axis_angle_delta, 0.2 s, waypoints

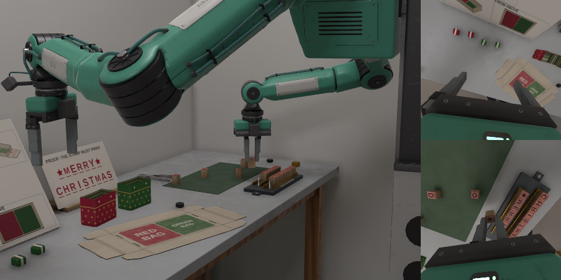R 393 -441 81, 0 0 -100, -89 -46 0, 20. L 593 303 234, 0 0 -100, 0 -100 0, 110. Base. Camera -117 1284 486, 35 -92 -19, -94 -35 -1

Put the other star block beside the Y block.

right position: -3.6 4.0 -0.5; rotation: 0.00 0.00 -1.00 32.2; gripper: 0.0
left position: 0.0 0.0 0.0; rotation: -0.10 -0.99 0.03 0.1
base: 0.0 0.0 0.1
